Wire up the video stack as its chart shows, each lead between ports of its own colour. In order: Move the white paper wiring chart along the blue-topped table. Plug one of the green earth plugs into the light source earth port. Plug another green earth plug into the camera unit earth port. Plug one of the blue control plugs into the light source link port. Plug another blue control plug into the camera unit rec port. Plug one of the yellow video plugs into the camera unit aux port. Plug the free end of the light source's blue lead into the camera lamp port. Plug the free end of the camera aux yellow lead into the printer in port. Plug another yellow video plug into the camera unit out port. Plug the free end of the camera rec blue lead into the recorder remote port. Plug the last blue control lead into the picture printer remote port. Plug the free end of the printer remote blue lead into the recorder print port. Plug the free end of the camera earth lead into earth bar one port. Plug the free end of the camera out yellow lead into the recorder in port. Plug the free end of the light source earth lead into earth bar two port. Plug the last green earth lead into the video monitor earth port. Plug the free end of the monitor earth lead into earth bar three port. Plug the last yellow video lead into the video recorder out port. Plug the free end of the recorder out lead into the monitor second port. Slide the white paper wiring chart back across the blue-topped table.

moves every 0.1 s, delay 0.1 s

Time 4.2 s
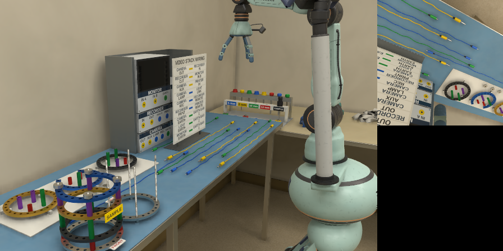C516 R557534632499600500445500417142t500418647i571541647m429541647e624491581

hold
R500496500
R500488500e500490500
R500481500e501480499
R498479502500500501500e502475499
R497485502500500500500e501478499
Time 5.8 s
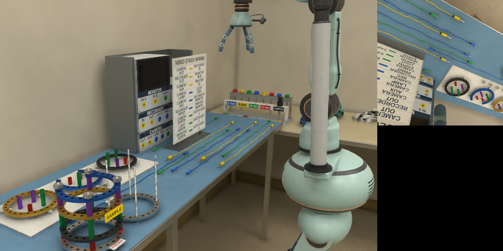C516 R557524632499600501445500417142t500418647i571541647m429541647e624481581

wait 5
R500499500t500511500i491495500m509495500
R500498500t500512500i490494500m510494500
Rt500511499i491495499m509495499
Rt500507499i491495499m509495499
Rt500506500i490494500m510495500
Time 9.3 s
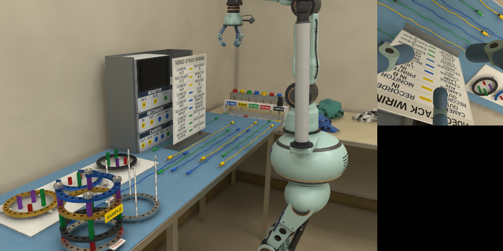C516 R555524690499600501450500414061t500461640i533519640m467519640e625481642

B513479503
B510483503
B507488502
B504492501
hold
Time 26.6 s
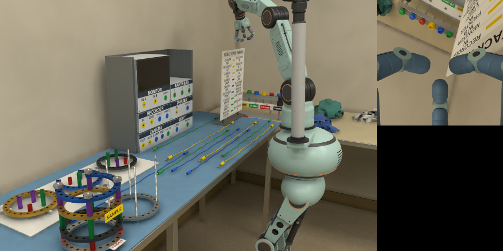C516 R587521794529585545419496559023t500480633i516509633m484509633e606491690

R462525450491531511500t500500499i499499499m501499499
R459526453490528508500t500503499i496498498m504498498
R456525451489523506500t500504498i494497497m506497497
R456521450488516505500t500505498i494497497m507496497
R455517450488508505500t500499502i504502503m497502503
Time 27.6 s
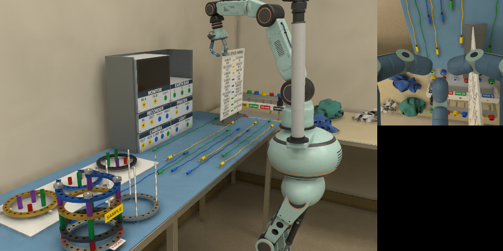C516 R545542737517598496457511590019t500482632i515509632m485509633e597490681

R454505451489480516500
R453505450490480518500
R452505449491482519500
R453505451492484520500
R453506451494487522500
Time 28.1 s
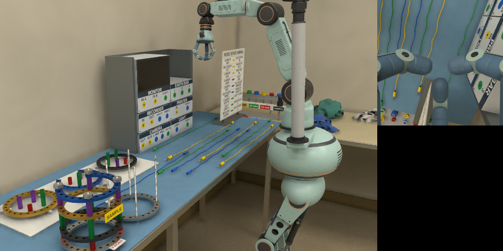C516 R519544709493598479426509567020t500482633i516509632m485509633e596489674

R455507452495489523500
R456507452497492523500
R459507456499496522500
R468505466500498518500
R478504477500499513500
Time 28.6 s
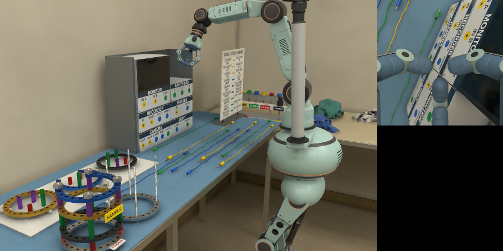C516 R495548683461587469417481553020t500482633i516509632m485509633e599487667

R488502489500500508500
hold
R499500499
hold
R499500500
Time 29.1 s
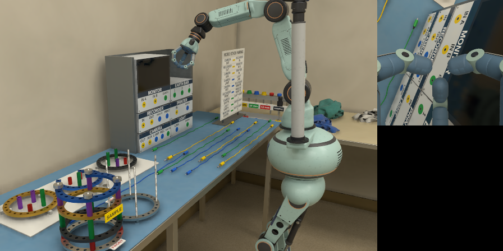C516 R489549677450581469420471552020t500482633i516509632m485509633e600486665

hold
R500502500
R500506500e499505500
R500510500500500499500e499511500
R502514499e500517500
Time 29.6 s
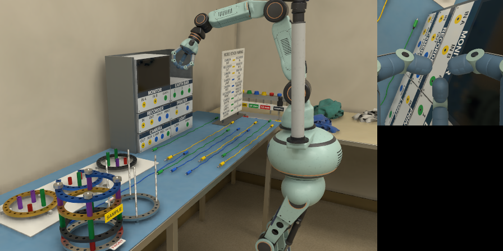C516 R488550677450581469420471552020t500482633i516509632m485509633e600486665

R502515498e501521500
R500519499e501525500
R499523500e500526500
R499525501e500525500
R499522501e500524500
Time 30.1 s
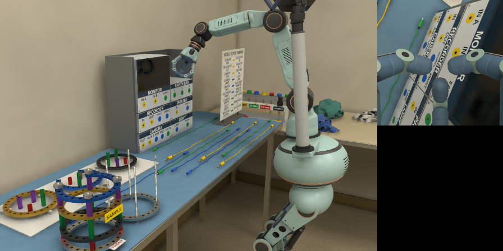C516 R489561676451581469420471552020t500482633i516509632m485509633e600498665

R500519500e501523500
R500519500e501522500
R499520500e500522500
R499520501e500521500
R500518500e500520500
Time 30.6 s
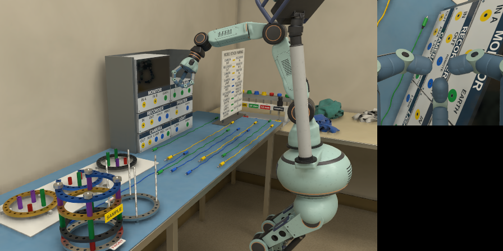C516 R489573676451581469420471552020t500482633i516509632m485509633e600511665

R500518500e501520500
R500519500e500520500
R499522500e500520501
R499521501e500520501
R499519501e500520501
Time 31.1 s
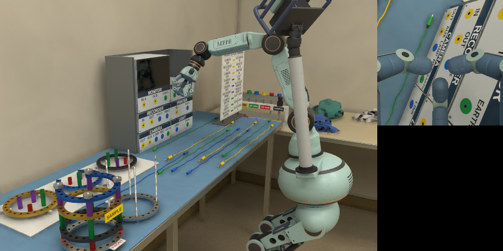C516 R489584677451581469420471552020t500482633i516509632m485509633e600522666

R500519500e500519500
R500521500e500519500
R499521500e500519501
R499520500e500519501
R500520500e500520501
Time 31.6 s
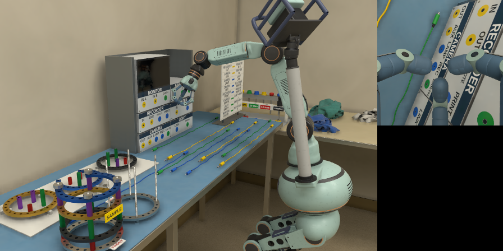C516 R488595677451581469420471552020t500482633i516509632m485509633e600533666

R500520500e500520501
R500520500e500520501
R500520500e500520501
R500519500e501520501
R500519500e501520501
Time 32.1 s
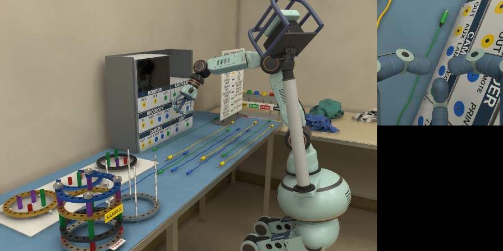C516 R488606677451581469420471552020t500482633i516509632m485509633e600544666

R500519500e501520501
R500519500e501520501
R500518500e501519501
R501514500e502518500
R501510499e502515500
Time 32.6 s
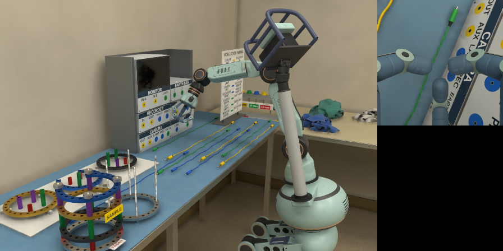C516 R488616677451581469420471552020t500482633i516509632m485509633e600555667

R501507499e501509500
R500503500500500501500
hold
hold
hold
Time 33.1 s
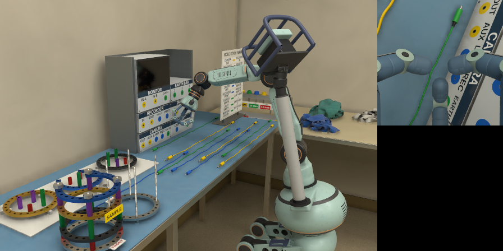C516 R489619677450581469420470552020t500482633i516509632m485509633e601559667

R490509495
R480518490499500499500
R471527486
R465531483500499500500
R464532482
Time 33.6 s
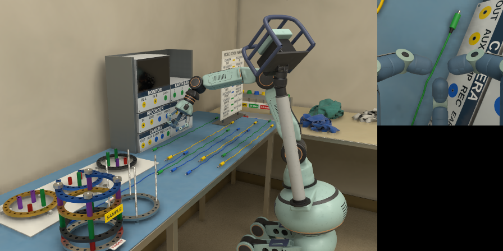C516 R481626673451581468420472553020t500482633i516509632m485509633e594562668

R465532482
R473525486500501501500
R482517491
R491508495
hold
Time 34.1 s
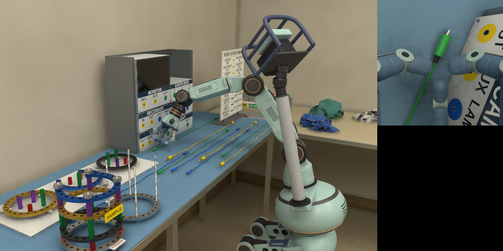C516 R465640664451581468420472552020t500482633i516509632m485509633e579570669

hold
hold
hold
R495505498
R490510496
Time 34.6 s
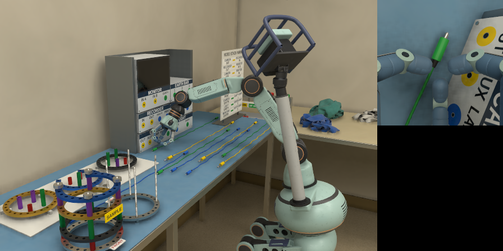C516 R464641664450581468420471552020t500482633i516509632m485509633e578571669

R490513496
R493513497
R496511499
R499510500
R500506500
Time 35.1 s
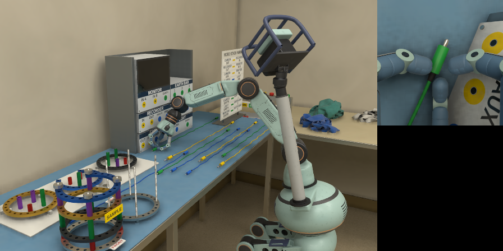C516 R460648662450581468420471553019t500482633i516509632m485509633e573574669

hold
Rm498499500
R500504500
Rt500505500i496498500m503497500
hold
Ri496498500
Rt500499500i496498500m503496500
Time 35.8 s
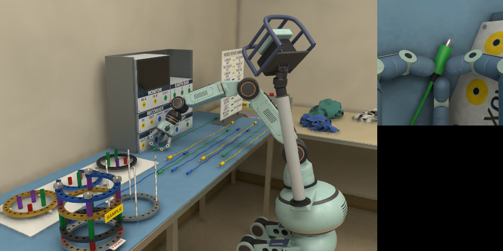C516 R460648663450581469420471553014t500486632i513507633m488509632e573574669

Rt500500499i498499499m500498499
Rt500503498i495498497m503497497
Ri495498497m503497497
R499502499
hold
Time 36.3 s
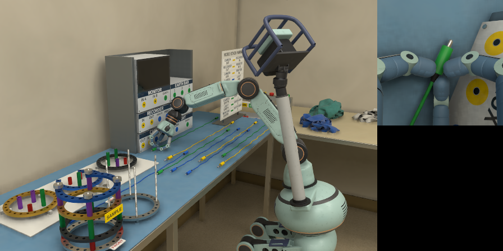C516 R460648663450581468420471553010t500487632i510506631m490508631e573574669

R499501499
R500500500t500504498i497498499m503496497
R500499500
R500497500t500505497i496498498m505496496
R499493500i498499499m504496497
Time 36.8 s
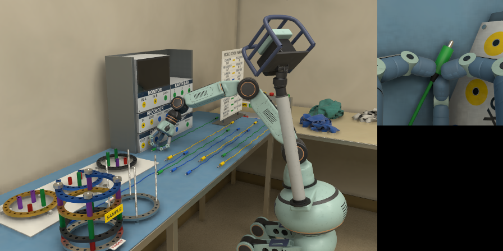C516 R460648662450581468420471552008t500487632i508505630m490508632e573574669

R500489500t500504498i499500500
R500482500t500503499i499499500
R500477500i500500501m502497499
R500485500t500503499i499499500m503497498
Rt500501500i500500501m502498499
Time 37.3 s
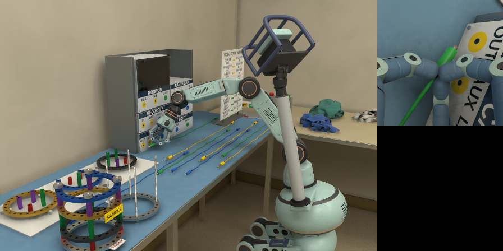C516 R460640663450581468420471552003t500489631i506504629m491506631e575573669

R499500500
Rt500502500
R502499498t500503499i499499500m503497498
R511498489498499501500t500505497i496498498m506495496
R521496479496497502500t500504497i497498498
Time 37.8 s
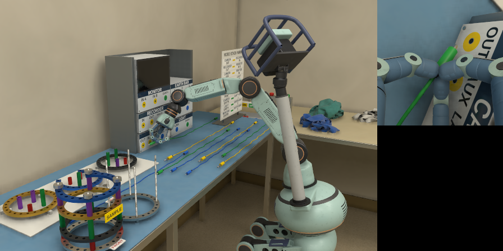C516 R460639662450581468420471552003t500490632i506504630m491506632e575573668

R530494470495496502500t500505497i496498498
R536494465494496503500t500506496i495497497m508494494
R538493463494496503500t500507495i494496496m509493493
R537493464495496503500t500509494i493496494m511492491
R537493463495496504500t500510494i491495494m512492490
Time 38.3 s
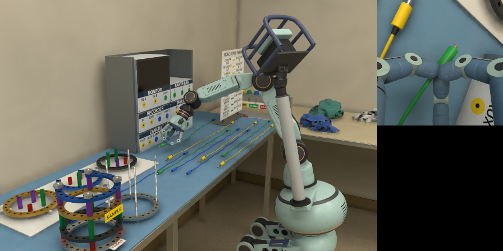C516 R476636646449575458418472550002t500490632i505503630m492506632e591563665

R537494464494496504500t500511493i490494493m514491489
R537493464495496504500t500509494i492495494m512492490
R535494465496496504500t500511492i490494492m514491488
R529495470496496503500t500510493i491495493m512491490
R521496479497497502500t500509494i492495495m511492491
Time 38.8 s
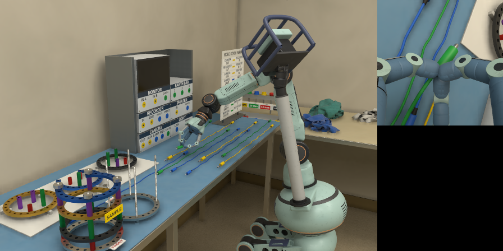C516 R496632625446566448417469547001t500491633i505503630m492506633e610556664

R511498490498498501500t500508494i493496495
hold
Rm511492491
R499500500
hold
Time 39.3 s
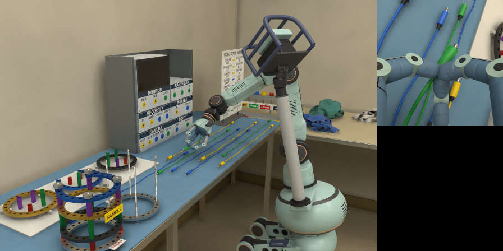C516 R502631620446563445417469546001t500491633i505503630m492506633e615556664

hold
R498495490
R496491480
R495488476
R495487481
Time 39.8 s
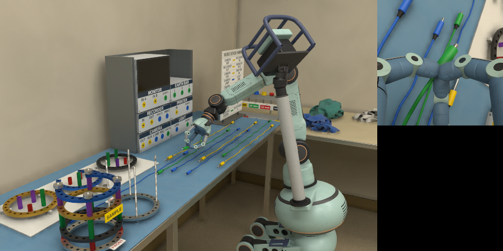C516 R501628614446563445417469545001t500491633i505503630m492506633e614556664

R494483499
R494481518500501500500
R498485537499506499500
R504493550498512499500
R509502558498516498500t500509494i492495494
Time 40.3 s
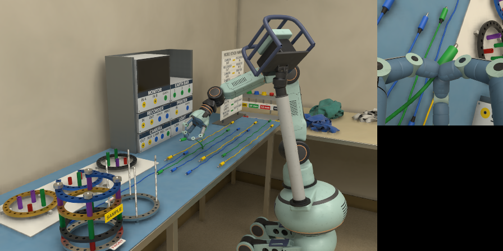C516 R499620622443563447419470551001t500491633i505503630m492506633e616555664

R512507563498520498500t500510493i491495493m513491489
R513509564497522498500t500511492i490494492m514490488
R514510565498523498500t500512491i489493491m515490487
R513511566498523498500
R513511565498523498500
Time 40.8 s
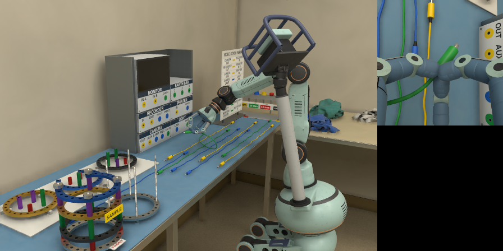C516 R505624657429563468443476579001t500491633i505503630m492506633e628554660

R513510565499523498500
R514510566499523498500
R513511565499523499500
R513511567498523499500
R513511566498522499500
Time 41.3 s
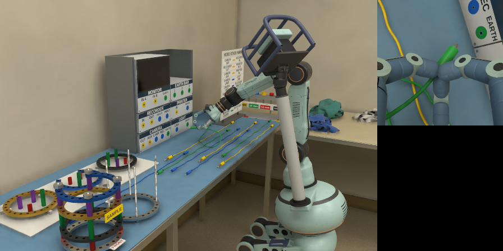C516 R512629694423564497480481596001t500491633i505503630m492506633e628554653

R512511566499521500500
R511511565499520500500
R509511564498519501500
R502514558499516501500
R493518550500513500500
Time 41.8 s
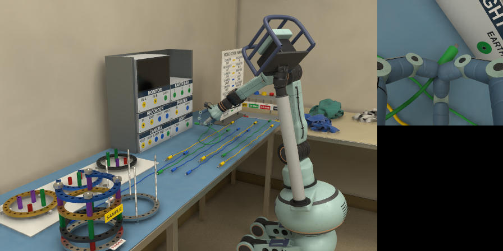C516 R517634730426564521515486598001t500491633i505503630m492506633e616555657

R486519536500508500500
R484516521
R489510510
Rt500510493i491494493m513491489
Rt500509494i493495495m511492491
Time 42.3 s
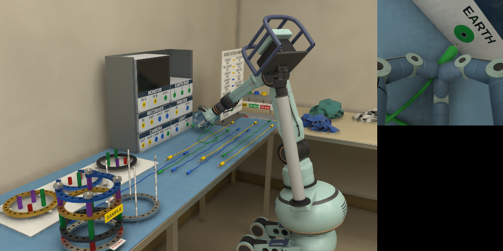C516 R511642744428564527524486596001t500491633i505503630m492506633e605558669

R500500499500501500500
hold
Ri492495494
hold
hold
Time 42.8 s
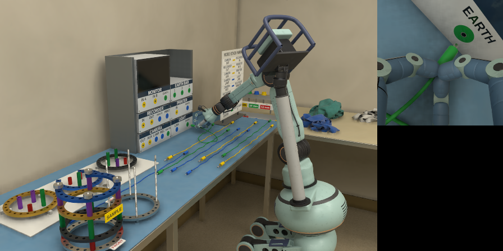C516 R511642744428564528525486596001t500491633i505503631m492506633e605558669

hold
hold
hold
hold
hold
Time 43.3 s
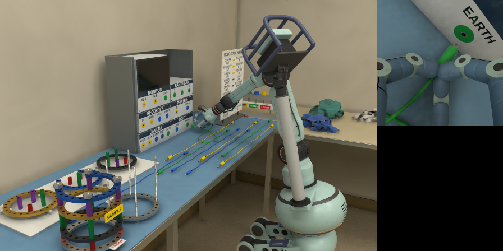C516 R511642744428564528525486596001t500491633i505503631m492506633e605558669

hold
hold
hold
R497498501500499500500
R495496502
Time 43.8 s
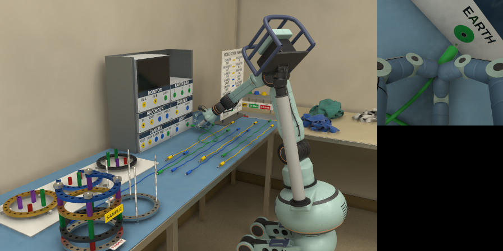C516 R511642744428564528525486596001t500491633i505503631m492506633e605558669

R495495502500499500500
R495496501500498500500
R496498502
R497500503
R497503503
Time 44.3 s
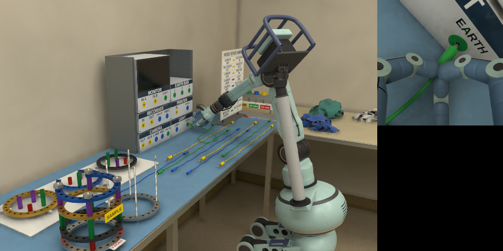C516 R509640745428564526522486596001t500491633i505503631m492506633e604559670

R497504504
R497502503
R497500501
Rm512492490
Rt500511492i490494492m513491488
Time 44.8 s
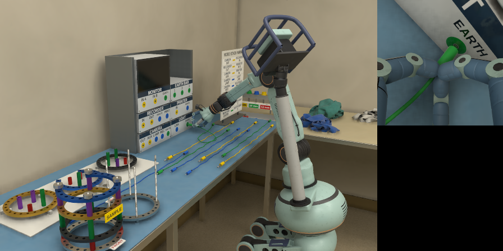C516 R507641746428564526522486596001t500491633i505503631m492506634e603560672

R499499501t500512491i489494491m515490487
Ri489493491
hold
hold
R496500502
R494500503
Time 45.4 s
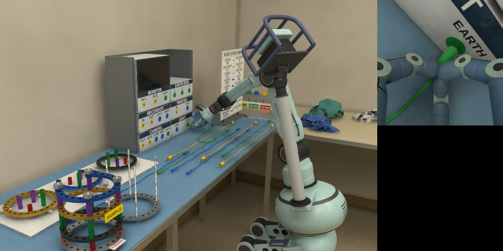C516 R507641746428564526522486596001t500491633i505503631m492506633e603560672

R492500504
R491501505
R491501506
R490500507
R489500506
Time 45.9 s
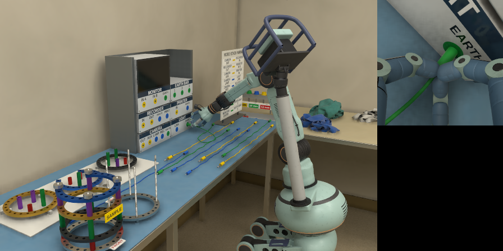C516 R506641747428564526522486597001t500490633i504503630m491506633e601561673

R490500505
R494500503
R498500501
R501500499
R502500499
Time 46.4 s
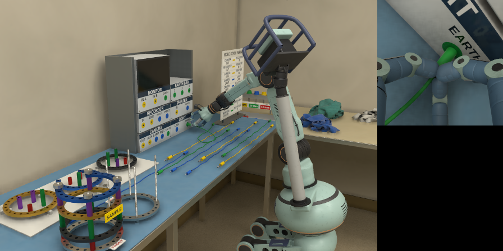C516 R506641747428564526522486596001t500490633i503502630m490506634e601560673

R502500499
Rt500509493i493495494m512492490
Rt500510493i492495493m514491489
Rt500512492i490494492m515491488
Rt500512491i490494491m515490487
R502499499t500507493i495496494m510493490
R503497499t500498497i504501499m501498495
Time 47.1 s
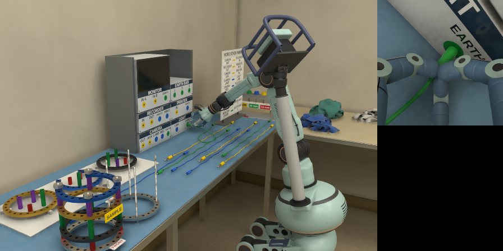C516 R506641746428564526523486596000t500491634i504503631m492506634e602560672

R509489498501499499500t500492499i510505501m494502498
R515481497503496498500t500491500i510506502m492503499
R518482496509488493500
R518490496516480487500t500498500
R518495496519476484500i502501501m499500501
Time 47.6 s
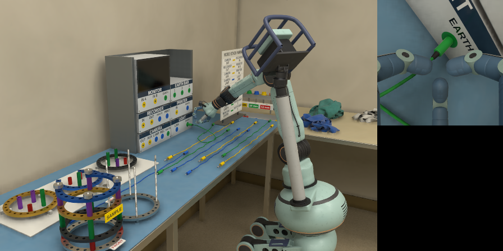C516 R513634745429567524508474596019t500482633i514508632m485509632e606558668

R518497496518474483500
R517497496518473482500
R517498496518473481500
R517498496517472481500
R516498496516472481500
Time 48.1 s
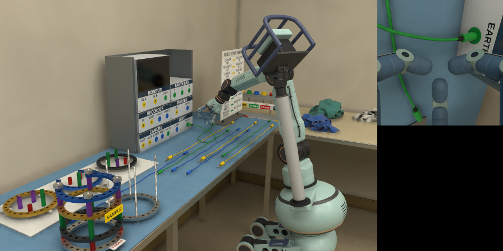C516 R523633742444581518451450571020t500482632i515509633m484509633e609557665

R516498495515472480500
R516498495514473480500
R516498496513473480500
R516498495513472479500
R516498495512472478500
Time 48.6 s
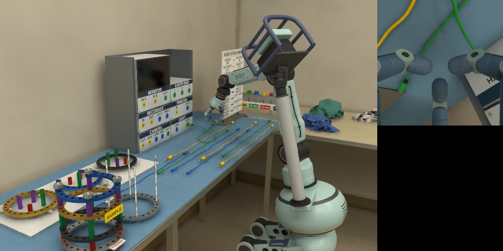C516 R533632740468593519408464518020t500482632i515509633m484509633e609557664

R515498495511473477500
R516499495510472476500
R516499495509473476500
R516499495508473475500
R515500495507474475500
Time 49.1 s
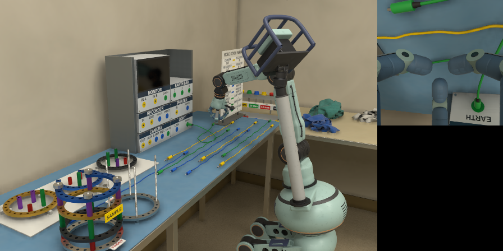C516 R543631738497595530407509464020t500482632i515509633m484509633e610557664

R515502495507475475500
R515504496507476475500
R515508497505478475500
R515514499504480476500
R511519501503486484500
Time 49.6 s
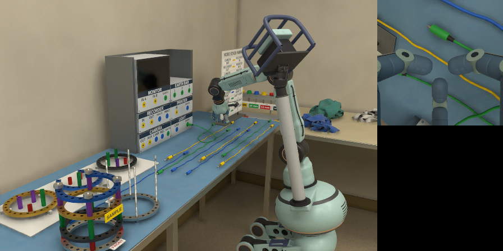C516 R552634736524586546446551433020t500482632i515509633m484509633e609557664

R508521502502492491500
R504514502
R501505501
R500501500500500500500
hold
